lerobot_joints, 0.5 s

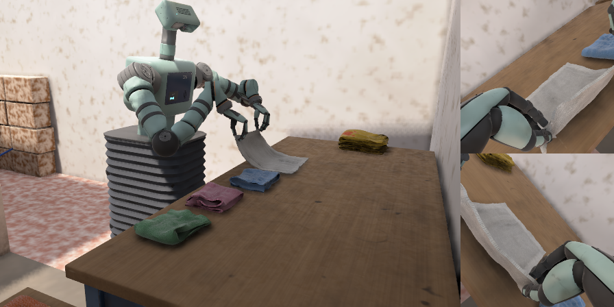R joints 46 30 -37 132 77 -138 109, 429 -73 919, 1 4 -100, 99 15 1, 2, tips 13 29 105, 17 44 105, 3 43 105. L joints 41 60 -33 136 73 -90 93, 428 143 920, -4 -27 -96, -99 16 -1, 3, tips 13 -30 105, 18 -47 105, 3 -44 106. Torso joints 218. Base. Camera 1004 -1350 1214, -42 87 -25, 90 44 1
{"right_j1.pos": 46.3, "right_j2.pos": 29.5, "right_j3.pos": -36.6, "right_j4.pos": 131.6, "right_j5.pos": 76.6, "right_j6.pos": -138.2, "right_j7.pos": 108.7, "right_grip.pos": 2, "right_thumb_x.pos": 13.0, "right_thumb_y.pos": 29.4, "right_thumb_z.pos": 104.7, "right_index_x.pos": 17.2, "right_index_y.pos": 44.3, "right_index_z.pos": 105.5, "right_middle_x.pos": 2.9, "right_middle_y.pos": 43.0, "right_middle_z.pos": 104.8, "left_j1.pos": 40.7, "left_j2.pos": 60.2, "left_j3.pos": -33.2, "left_j4.pos": 136.3, "left_j5.pos": 73.2, "left_j6.pos": -90.4, "left_j7.pos": 93.4, "left_grip.pos": 4, "left_thumb_x.pos": 12.8, "left_thumb_y.pos": -30.3, "left_thumb_z.pos": 104.9, "left_index_x.pos": 17.8, "left_index_y.pos": -47.4, "left_index_z.pos": 105.3, "left_middle_x.pos": 3.3, "left_middle_y.pos": -44.1, "left_middle_z.pos": 106.2, "t1.pos": 218.0, "forward.pos": 0.0, "left.pos": 0.0, "turn_left.pos": 0.0}

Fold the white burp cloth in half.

{"right_j1.pos": 45.6, "right_j2.pos": 29.6, "right_j3.pos": -37.4, "right_j4.pos": 132.4, "right_j5.pos": 77.3, "right_j6.pos": -139.1, "right_j7.pos": 110.1, "right_grip.pos": 0, "right_thumb_x.pos": 12.8, "right_thumb_y.pos": 30.8, "right_thumb_z.pos": 104.4, "right_index_x.pos": 17.1, "right_index_y.pos": 43.1, "right_index_z.pos": 105.1, "right_middle_x.pos": 2.9, "right_middle_y.pos": 43.0, "right_middle_z.pos": 104.7, "left_j1.pos": 39.6, "left_j2.pos": 60.5, "left_j3.pos": -33.4, "left_j4.pos": 137.2, "left_j5.pos": 72.9, "left_j6.pos": -90.2, "left_j7.pos": 93.7, "left_grip.pos": 0, "left_thumb_x.pos": 13.0, "left_thumb_y.pos": -33.3, "left_thumb_z.pos": 104.0, "left_index_x.pos": 17.7, "left_index_y.pos": -46.3, "left_index_z.pos": 104.8, "left_middle_x.pos": 3.6, "left_middle_y.pos": -42.6, "left_middle_z.pos": 105.1, "t1.pos": 218.0, "forward.pos": 0.0, "left.pos": 0.3, "turn_left.pos": 0.0}
